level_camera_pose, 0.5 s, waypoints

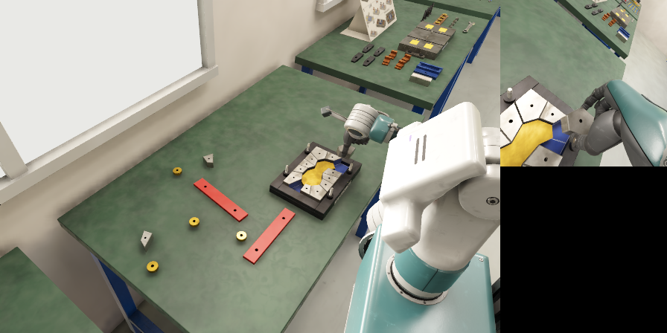R 335 745 874, -6 100 5, 48 -2 88, 25, tips 15 19 124, 16 74 125, 7 45 63, -10 43 56, -22 42 51. Base. Camera 1696, 2 69 72, 100 -2 0
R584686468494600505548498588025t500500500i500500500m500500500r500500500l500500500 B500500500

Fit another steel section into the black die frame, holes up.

R583695468494600506548498588010t502524494i502477494l501499500
